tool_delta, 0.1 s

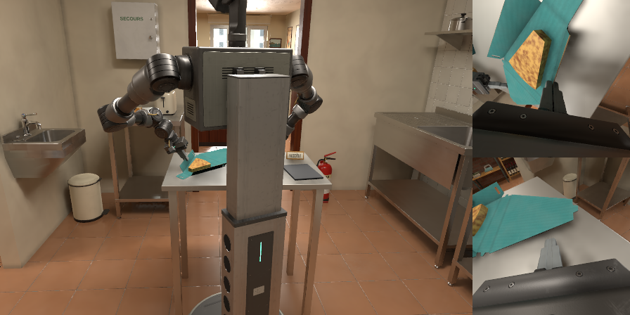R 13 588 1781, -81 53 25, 30 0 95, 0. L -253 552 1614, 43 83 34, -90 38 23, 0. Base. Camera 604, 1 32 95, 100 -2 0

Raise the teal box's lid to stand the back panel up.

R504500506500500500501 L500496486505489502499 B500500500
